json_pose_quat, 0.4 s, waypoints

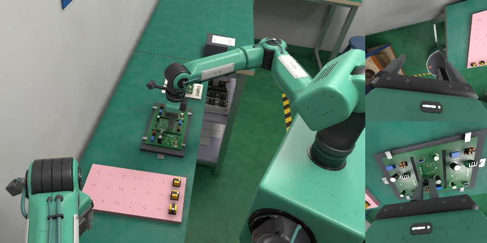R 551 -255 49, 0 0 -100, 36 -93 0, 15. L 439 376 223, 0 0 -100, 0 -100 0, 110. Camera 109 632 915, 31 -69 -65, -86 -49 11
{"right": {"position": [0.551, -0.255, 0.049], "rotation": [0.002, 0.983, 0.182, 0.000], "gripper": 0.015}, "left": {"position": [0.439, 0.376, 0.223], "rotation": [0.000, 1.000, 0.000, -0.001], "gripper": 0.110}}

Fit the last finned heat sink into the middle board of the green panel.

{"right": {"position": [0.551, -0.253, 0.044], "rotation": [0.003, 0.982, 0.187, 0.001], "gripper": 0.000}, "left": {"rotation": [0.000, 1.000, 0.000, 0.000]}}
